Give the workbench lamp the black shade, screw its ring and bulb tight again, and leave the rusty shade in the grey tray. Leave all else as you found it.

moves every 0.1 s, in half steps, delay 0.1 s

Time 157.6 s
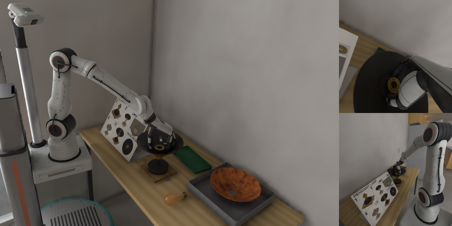C525 R496685537495600497592506538066t521523677i534610678m509611678r486557594l470556584e378574534

R498500500502446500500
R498500498502442500500
R500500498502434500500
R498500498502422502500
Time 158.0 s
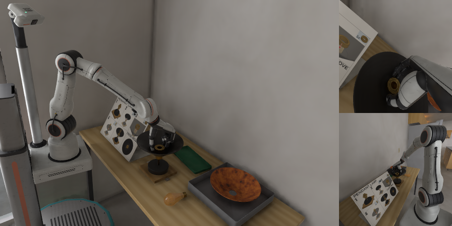C525 R496685537498600495564505576066t521523677i534610678m509611678r486557594l470556584e388576530

R498500500502412502500
R498500500500404502500
R498502498500406504500
R498502498501424506500
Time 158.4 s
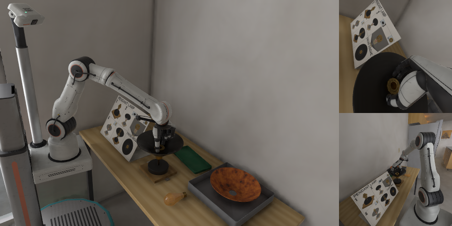C525 R496684537502600494500506600066t521523677i534610678m509611678r486557594l470556584e405583527

R498502498500448504500
R498500500500476504500
hold
R498500498500500502500
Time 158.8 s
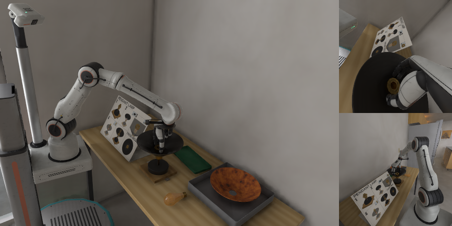C525 R496685537501600495477505597066t521523677i534610678m509611678r486557594l470556584e412587527

hold
R498498500
Rt500504500i500496500m500496500
R498498500t500505500i500495500m500495500
Rt500505500i500494500m500495500
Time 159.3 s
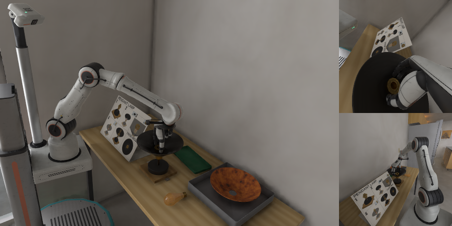C525 R496685537501600495477505597062t521525677i534608678m509608678r486557594l470556584e412587527

Rt500505500i500494500m500495500
Rt500504500i500494500m500495500
Rt500499500i500494500m500495500
Ri500498500m500499500
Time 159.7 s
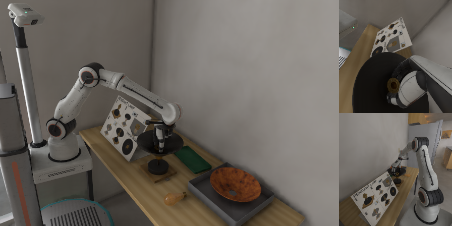C525 R496685537501600495477505597052t521527677i534600679m509602678r486557594l470556584e412587527

Rt501511498i500495499m499496499r500500498l500500499
Rt501522496i499492498m499492497r500500496l500500496
Rt502527494i499488497m499488496r500500496l501501496
R498498500500504500500i498487497m500488496r500500496l501501496
R498498500500524500500t502526494i498486497m500487496r500500496l501501497
